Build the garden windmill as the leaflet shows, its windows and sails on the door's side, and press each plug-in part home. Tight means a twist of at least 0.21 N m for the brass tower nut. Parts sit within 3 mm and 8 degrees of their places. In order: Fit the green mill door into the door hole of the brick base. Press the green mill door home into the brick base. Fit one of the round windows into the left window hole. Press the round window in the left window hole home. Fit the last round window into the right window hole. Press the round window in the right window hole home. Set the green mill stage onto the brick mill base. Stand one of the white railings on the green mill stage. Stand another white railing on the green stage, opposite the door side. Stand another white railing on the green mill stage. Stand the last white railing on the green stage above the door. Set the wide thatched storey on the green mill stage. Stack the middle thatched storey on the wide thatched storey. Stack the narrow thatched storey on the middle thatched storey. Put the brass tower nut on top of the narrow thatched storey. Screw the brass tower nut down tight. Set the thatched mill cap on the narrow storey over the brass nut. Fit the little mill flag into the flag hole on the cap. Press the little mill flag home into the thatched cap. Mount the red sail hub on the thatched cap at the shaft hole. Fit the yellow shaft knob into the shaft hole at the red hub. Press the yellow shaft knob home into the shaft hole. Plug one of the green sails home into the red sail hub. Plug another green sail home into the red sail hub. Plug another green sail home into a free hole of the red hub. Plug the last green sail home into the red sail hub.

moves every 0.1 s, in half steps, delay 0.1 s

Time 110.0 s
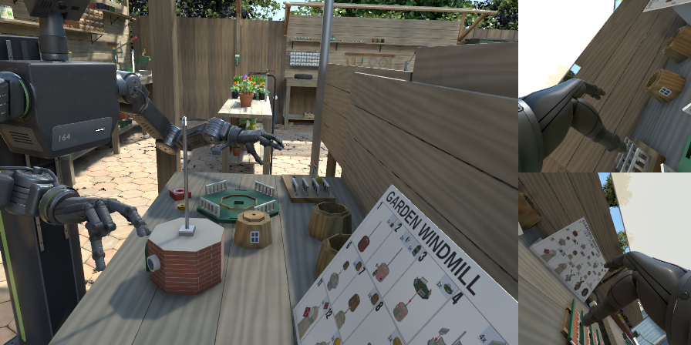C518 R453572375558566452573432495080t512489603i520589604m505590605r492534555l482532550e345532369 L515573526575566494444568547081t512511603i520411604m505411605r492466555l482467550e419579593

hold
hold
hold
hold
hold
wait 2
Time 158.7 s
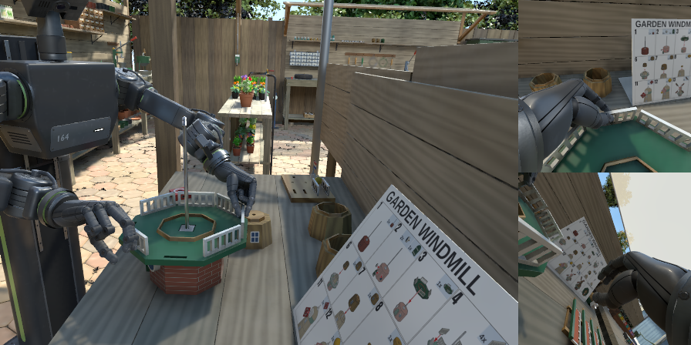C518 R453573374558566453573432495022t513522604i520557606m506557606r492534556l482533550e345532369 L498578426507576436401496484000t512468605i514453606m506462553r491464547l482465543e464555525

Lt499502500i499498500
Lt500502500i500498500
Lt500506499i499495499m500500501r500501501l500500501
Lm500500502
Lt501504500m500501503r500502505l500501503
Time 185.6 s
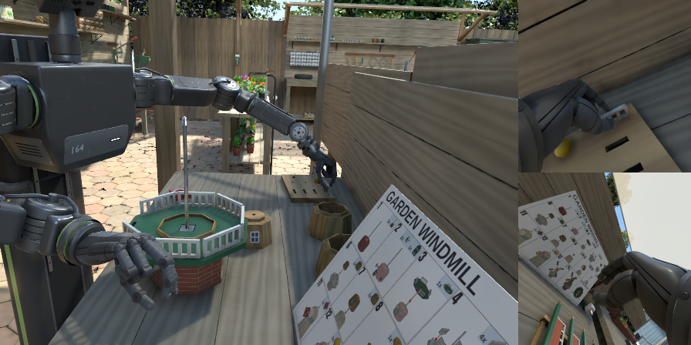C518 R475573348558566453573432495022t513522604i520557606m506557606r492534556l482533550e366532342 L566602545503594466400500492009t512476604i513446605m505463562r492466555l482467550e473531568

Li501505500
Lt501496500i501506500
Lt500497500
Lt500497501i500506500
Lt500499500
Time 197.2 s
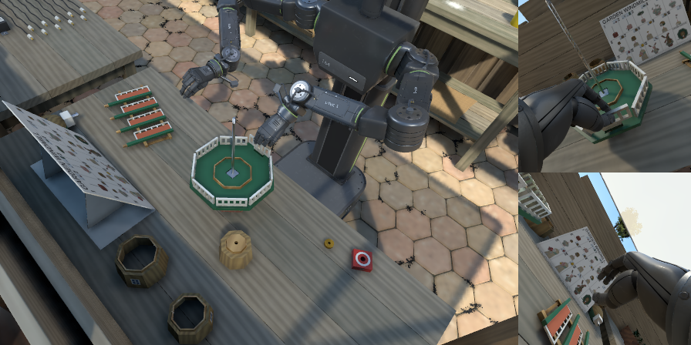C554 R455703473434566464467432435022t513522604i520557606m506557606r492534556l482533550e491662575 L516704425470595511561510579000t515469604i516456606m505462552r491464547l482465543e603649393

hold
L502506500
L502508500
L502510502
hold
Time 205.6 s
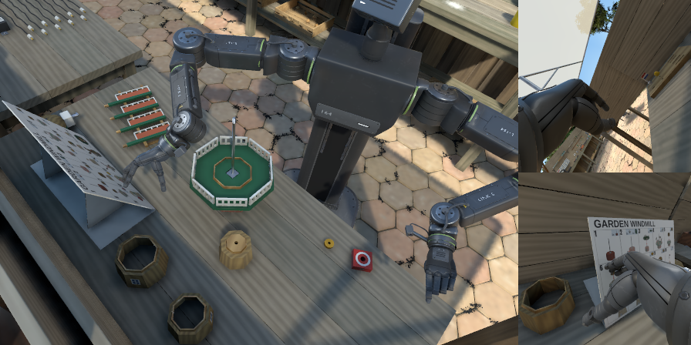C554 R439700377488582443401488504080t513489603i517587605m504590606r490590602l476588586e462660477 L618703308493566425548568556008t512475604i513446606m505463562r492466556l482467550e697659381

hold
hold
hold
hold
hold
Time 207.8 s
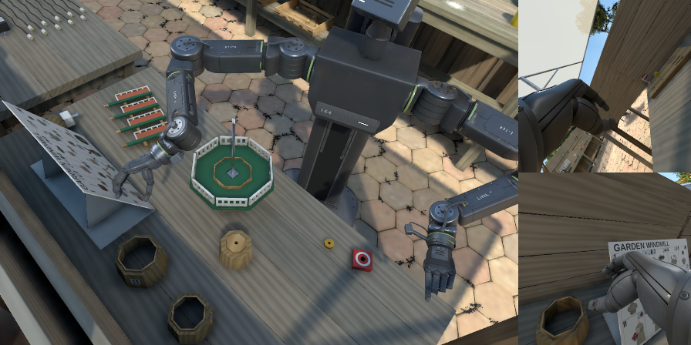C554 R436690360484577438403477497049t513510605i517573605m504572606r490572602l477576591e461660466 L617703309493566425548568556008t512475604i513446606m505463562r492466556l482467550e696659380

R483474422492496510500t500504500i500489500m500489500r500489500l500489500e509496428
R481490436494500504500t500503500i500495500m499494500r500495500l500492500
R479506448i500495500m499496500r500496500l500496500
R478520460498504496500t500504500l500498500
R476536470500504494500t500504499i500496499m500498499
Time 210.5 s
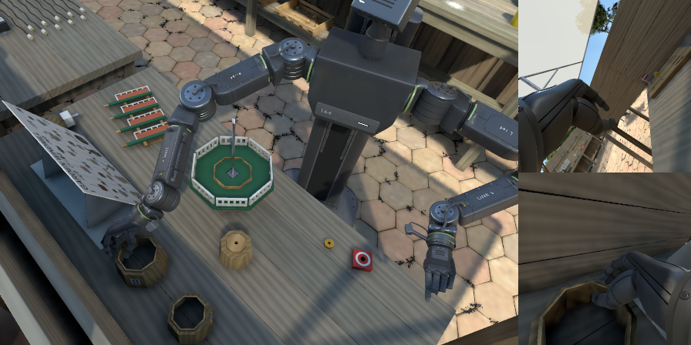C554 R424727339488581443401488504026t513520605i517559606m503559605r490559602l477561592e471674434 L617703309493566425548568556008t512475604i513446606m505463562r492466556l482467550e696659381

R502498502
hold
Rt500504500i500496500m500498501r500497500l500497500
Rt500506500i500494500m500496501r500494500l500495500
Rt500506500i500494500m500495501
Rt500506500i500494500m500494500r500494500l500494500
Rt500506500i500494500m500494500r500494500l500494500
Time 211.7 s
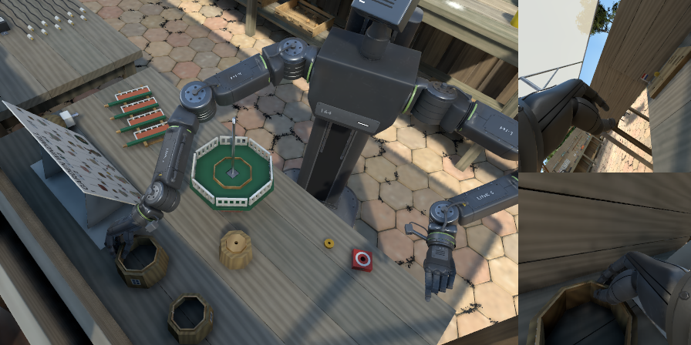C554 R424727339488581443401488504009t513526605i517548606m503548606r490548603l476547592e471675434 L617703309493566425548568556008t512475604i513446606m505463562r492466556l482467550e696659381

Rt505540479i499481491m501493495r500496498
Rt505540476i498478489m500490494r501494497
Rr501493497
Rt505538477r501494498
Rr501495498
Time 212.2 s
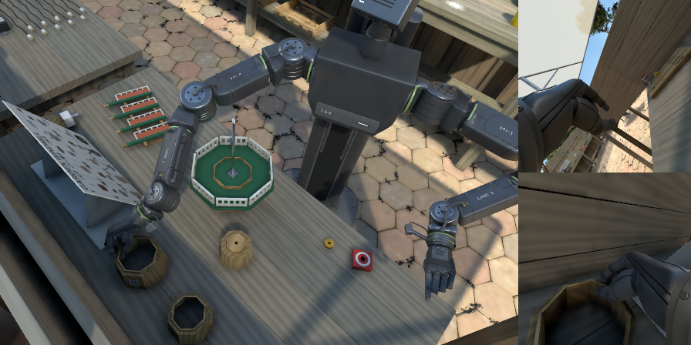C554 R424727339488581443401488504005t513530605i518548606m502548605r490548602l476543592e471675434 L617703309493566425548568556008t512475604i513446606m505463562r492466556l482467550e696659381

Rr501495498
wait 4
R502496502
hold
hold
hold
R502472502
R504448504500498500500
R512430506500494500500e484464524
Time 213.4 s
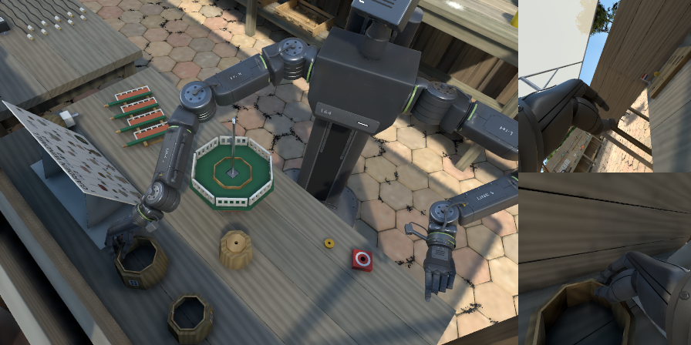C554 R424726339488581443401488504005t513530605i518548606m502548605r490547602l476543592e471674434 L617703309493566425548568556008t512475604i513446606m505463562r492466556l482467550e696659381

R522426510500486500500e480464534
R540426514500474500500e473458546
R558424519500464498500e471460560
R576418525500452498500
R588410529500444498500
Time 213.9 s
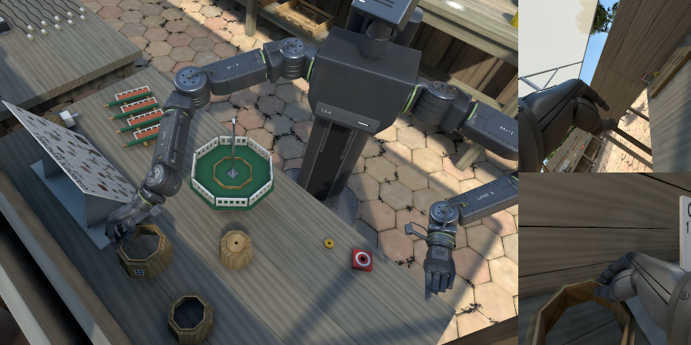C554 R430712341494582442401487492005t513530605i518548606m502548605r490547602l476543592e466667442 L617703309493566425548568556008t512475604i513446606m505463562r492466556l482467550e696659381

R594406531498438500500
R598404531498436498500
R600406529500436498500
R602406529500434498500
R604408529500434500500
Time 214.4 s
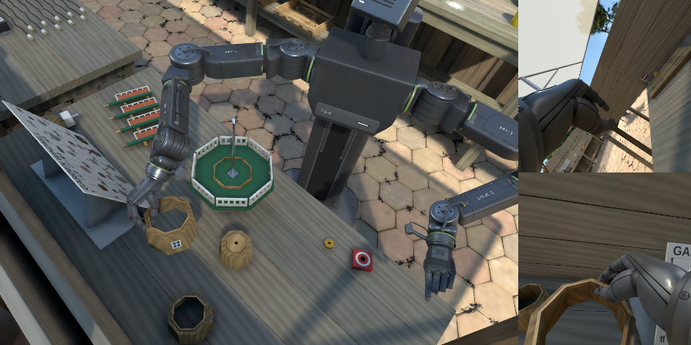C554 R449693346519581445413488452005t513530605i518548606m502548605r490547602l476543592e462659458 L617703309493566425548568556008t512475604i513446606m505463562r492466556l482467550e696659381

R606410529500432500500
R608414529500430498500
R610418529500428498500e500478510
R612424529500428498500e502478498
R612430529498428498500
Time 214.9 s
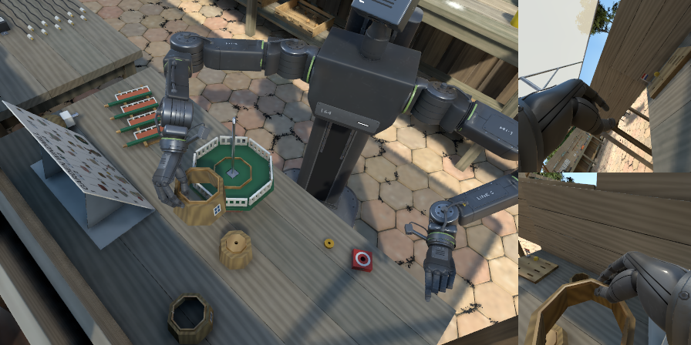C554 R472676353542582460445488418005t513530605i518548606m502548605r490547602l476543592e461655464 L617703309493566425548568556008t512475604i513446606m505463562r492466556l482467550e696659380

R612436529500428498500
R614438527500428498500i498477488m502491496r500494497
R614444527500428498500
R614448527500428498500
R614450529500428498500
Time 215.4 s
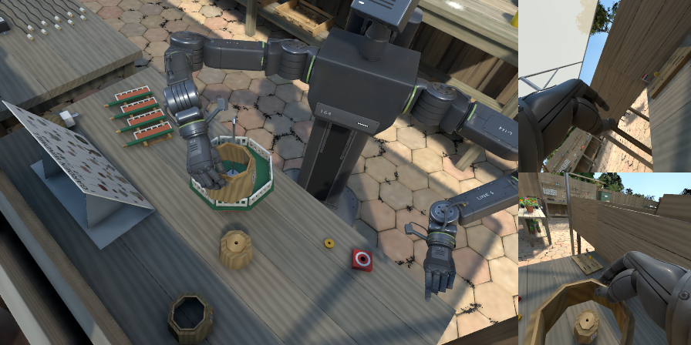C554 R495663359556582485491488401005t513530605i517548606m503548605r489546601l476543592e462652460 L617703309493566425548568556008t512475604i513446606m505463562r492466556l482467550e696660381

R612450529500430498500
R600456525500438498500
R584464521500448498500
R554476513500466498500
R528488508
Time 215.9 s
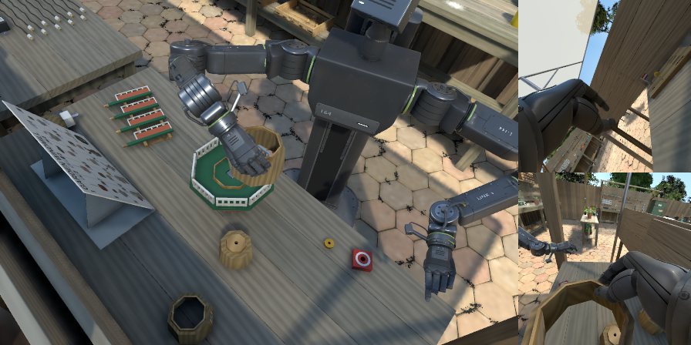C554 R517653365557581512537488408005t513530605i517548606m504548605r489546601l476543592e464650447 L617703309493566425548568556008t512475604i513446606m505463562r492466556l482467550e696660381

hold
hold
hold
hold
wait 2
R500500502t503538477m500492497
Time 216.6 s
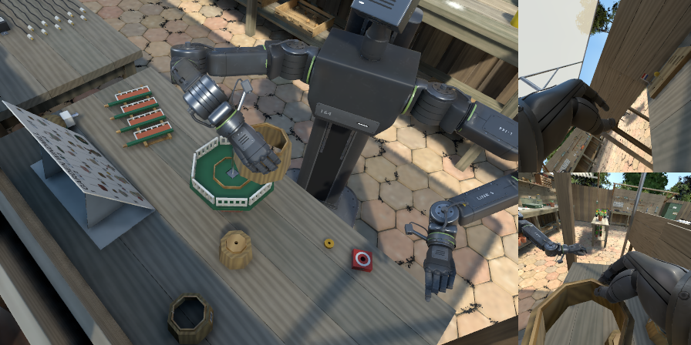C554 R521652366556581516544487411005t513530605i517548606m504548605r489546601l476543592e465650445 L617703309493566425548568556008t512475604i513446606m505463562r492466556l482467550e696660381

hold
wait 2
B500499501
B499493508
B497481520
B495467535
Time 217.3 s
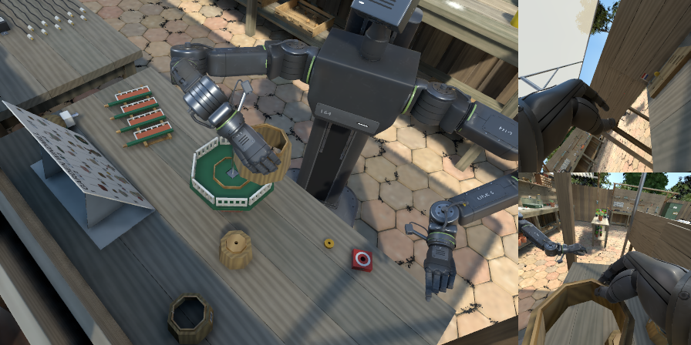C554 R521652365556581517544488411005t513530605i517548606m503548605r489546601l476543592e464650444 L618703309494566425547568556008t512475604i513446606m505463562r492466556l482467550e696660382

R492498508500500500500 B494454548
B493445557
B493439563
B493437566
B494439565
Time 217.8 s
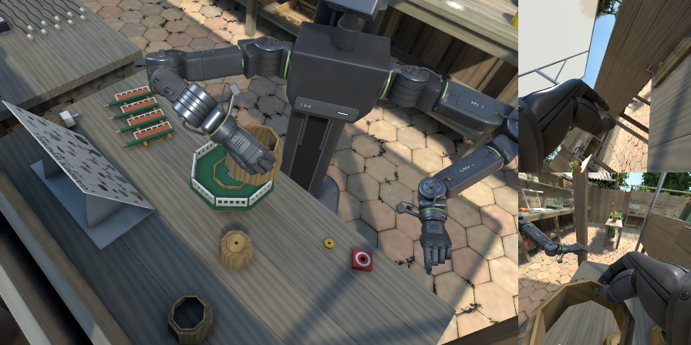C554 R517652366552581526559488420005t513530605i517548606m503548605r489546601l476543592e448650433 L622703328507566425537568564008t512475604i513446606m505463562r492466556l482467550e687660413

B494444559
B494452550
B495463539
B497477526
B499490511
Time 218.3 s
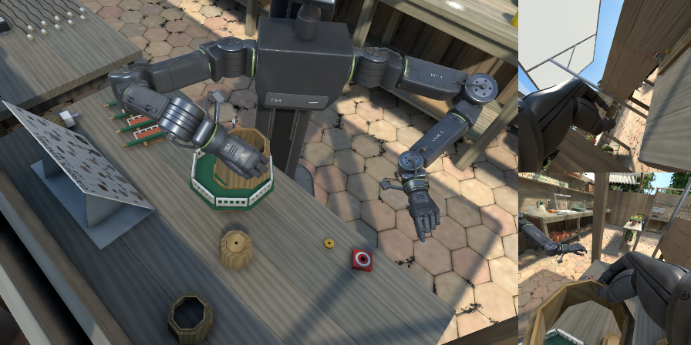C554 R513652365546581536574487434005t513530605i517548606m503548605r489546601l476543592e433650416 L624702349522566428523568570008t512475604i513446606m505463562r492466556l482467550e671660445

hold
hold
hold
hold
hold
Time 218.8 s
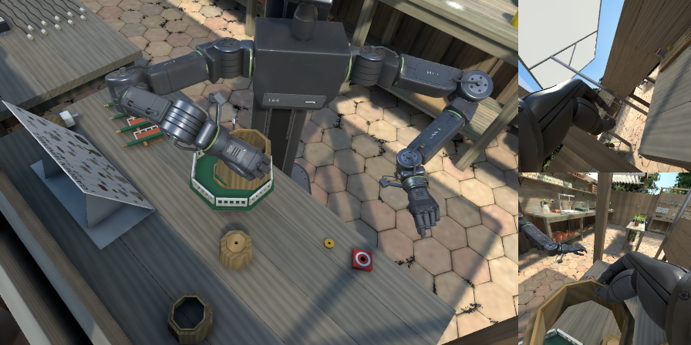C554 R514652364545581537575488435005t513530605i517548606m503548605r489546601l476543592e431650415 L625703350523566429522568570008t512475604i513446606m505463562r492466556l482467550e669660448

hold
hold
hold
hold
hold
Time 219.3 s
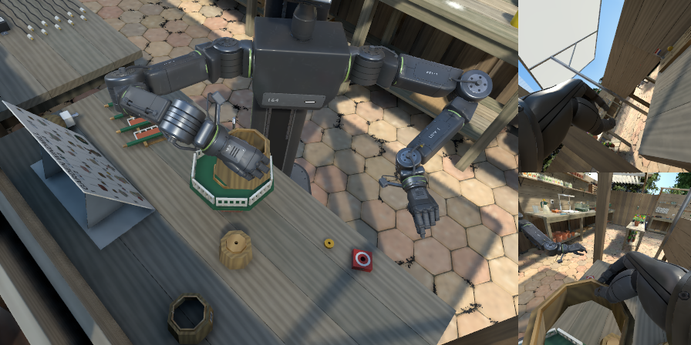C554 R514652364545581537575488435005t513530605i517548606m503548605r489546601l476543592e431650415 L625703350523566429522568570008t512475604i513446606m505463562r492466556l482467550e669660448

R496472514e498482504 Le496488494
R494444526e496470508
R490410540e498458508
R489392548e500456510
R487382552e504452508
R487386550
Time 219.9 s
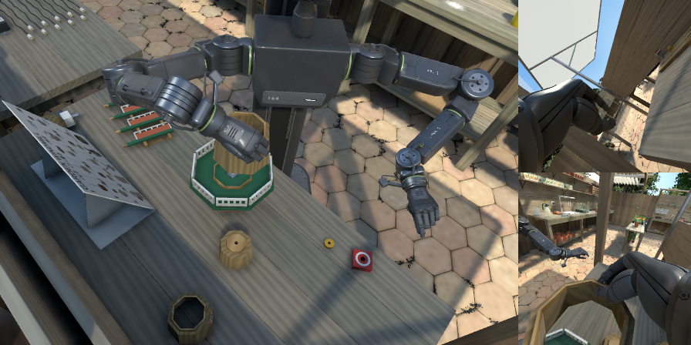C554 R512640369545581537575488435005t513530605i517548606m503548605r489546601l476543592e431644416 L625703350523566429522568570008t512475604i513446606m505463562r492466556l482467550e669658447

R489408548
R489434544
R489462544
R489484544
R487510548
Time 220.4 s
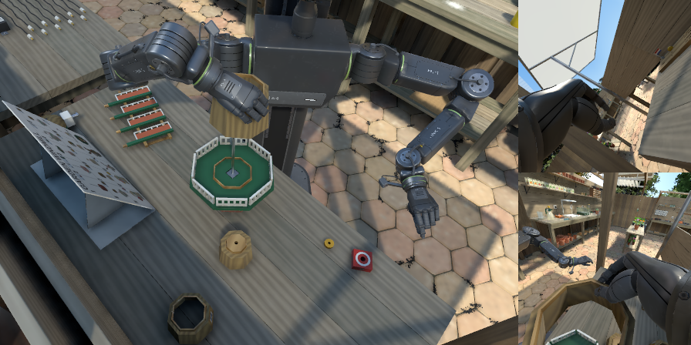C554 R510623379545581537575488435005t513530605i517548606m503548605r489546601l476543592e431637419 L625703350523566429522568570008t512475604i513446606m505463562r492466556l482467550e669658447

R487532552
R485554558
R485570560
R487578552
R490580538t502538477e467530554
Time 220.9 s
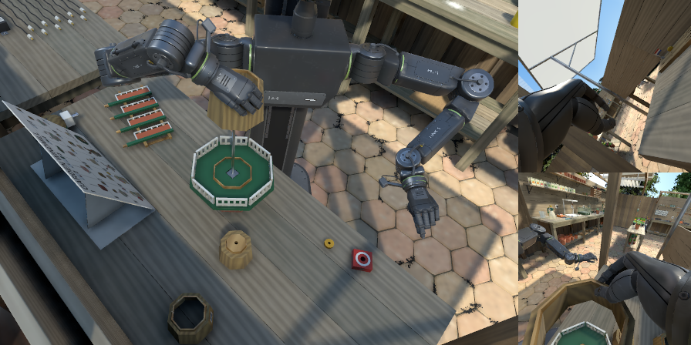C554 R508630389545581537575487435005t513530605i517548606m503548605r489546601l476543592e424642427 L625703350523566429522568570008t512475604i513446606m505463562r492466556l482467550e669658447

R494586522
R498594512
R500602506
R500606504
R498608502
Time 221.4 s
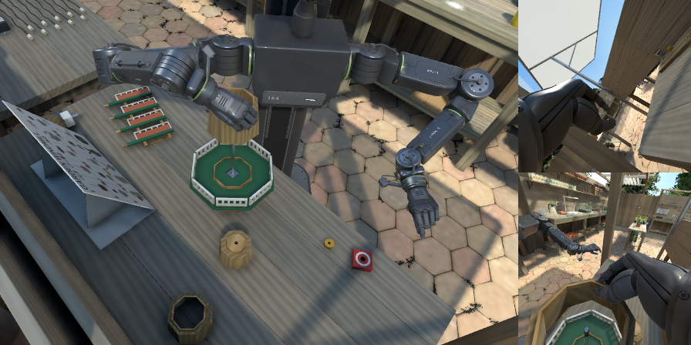C554 R506649394545581537575487435005t512530605i517548606m503548605r489547601l476543592e418649437 L625703350523566429522568570008t512475604i513446606m505463562r492466556l482467550e669658447

R498610502
R500610502
R500610502
R500608502
R500608502
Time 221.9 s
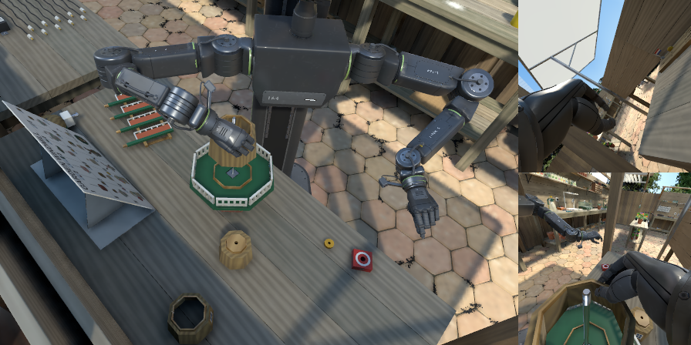C554 R506672394545581537575487435005t512530605i517548606m503548606r489547601l476543592e416655442 L625703350523566429522568570008t512475604i513446606m505463562r492466556l482467550e669658447

R500598502
R500584504
R498554504
hold
R498508502
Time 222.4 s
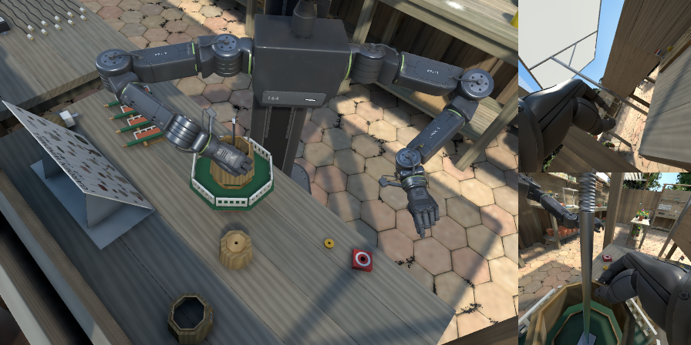C554 R506692394545581537575487435005t512530605i517548606m503548606r489547601l476543592e415660444 L625703350523566429522568570008t512475604i513446606m505463562r492466556l482467550e669658447

hold
hold
hold
R502510500
R504520500502498500500
R504528500
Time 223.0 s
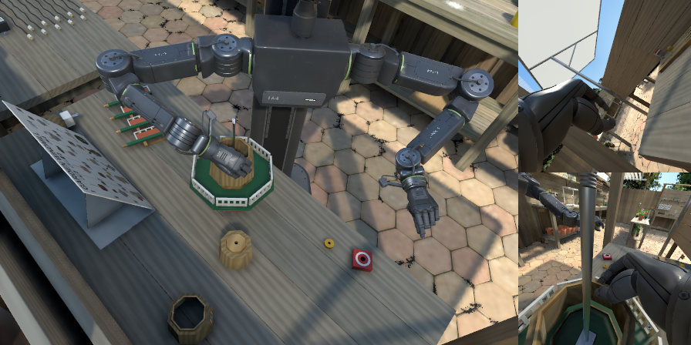C554 R506694394545581537575488435005t512530605i517548606m503548606r489547601l476543592e415660444 L625703350523566429522568570008t512475604i513446606m505463562r492466556l482467550e669658447

R502526500
R500518500
R500508502
hold
hold
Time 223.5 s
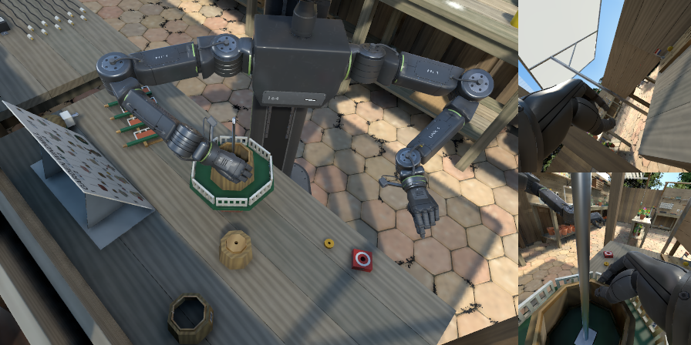C554 R507698394545581538576488436005t512530605i517548606m503548606r489547601l476543592e416661443 L625703350523566429522568570008t512475604i513446606m505463562r492466556l482467550e669658447

hold
R500500502
R500504502t502530485i500482492m500493497r501496498
Rt500511496i500494498m500498499r500499500
Rt500499500i501500500m500501500r500501500l500501500
Rt501499500i503501500r500502500l500502500
Rt500499500i501502500m500502500r500502500l500503500
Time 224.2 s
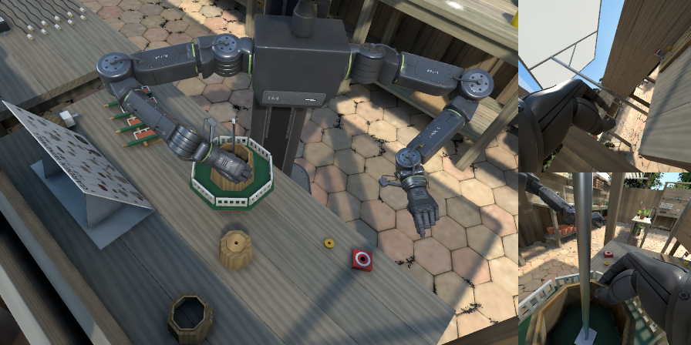C554 R507699394545581538576488436007t512529605i516549606m503549606r489547602l476544592e416662443 L625703350523566429522568570008t512475604i513446606m505463562r492466556l482467550e669658447

Rt500499500i500502500m500503500r500503500l500503500
Rt500495500i500506500m500506500r500506500l500507500
Rt500491499i500508500m500508500r500509500l500511500
Rt500494500i501506500l500509500
Rt500497500m500503500r500504501l500507500
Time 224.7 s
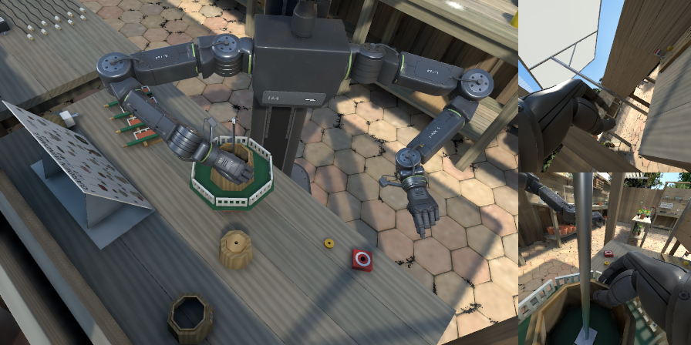C554 R507699394545581538576488436019t512523605i517555606m503555606r489554601l476552592e416662443 L625703350523566429522568570008t512475604i513446606m505463562r492466556l482467550e669658447

Rl501505500
Rt501501500
hold
hold
R492472496e496484502
R486448490
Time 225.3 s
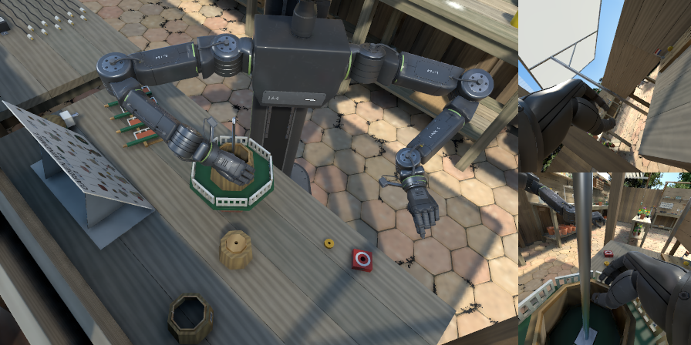C554 R507699394545581538576488436024t513521605i518558606m503558606r489558602l477560592e416662443 L625703350523566429522568570008t512475604i513446606m505463562r492466556l482467550e669658447

R480434484498502500500
R480440480500506500500t500499500i500501500m500501500r501501500
R478458472500512500500
R476474460500518500500r500501500
R471496442500528500500
